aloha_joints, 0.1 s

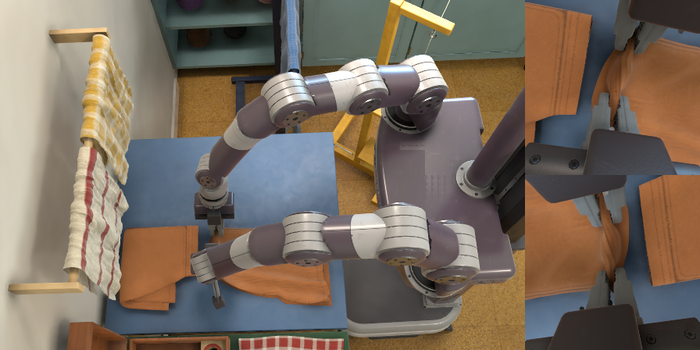R joints -16 64 -1 82 33 30 -101, 544 11 845, 7 30 -95, 100 -2 7, 10. L joints -3 44 42 53 28 39 -110, 552 95 845, 7 -30 -95, -100 1 -7, 11. Torso joints 727. Base. Camera 384 487 2246, 2 -40 -91, -100 5 -5
[-0.056, 0.774, 0.725, 0.928, 0.492, 0.687, -1.918, 0.12, -0.277, 1.121, -0.018, 1.425, 0.573, 0.527, -1.769, 0.11, 0.727, 0.000, 0.000, 0.000]

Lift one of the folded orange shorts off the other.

[-0.057, 0.630, 0.811, 1.011, 0.559, 0.596, -2.002, 0.09, -0.290, 1.013, 0.021, 1.535, 0.656, 0.416, -1.865, 0.08, 0.727, 0.000, 0.000, 0.000]
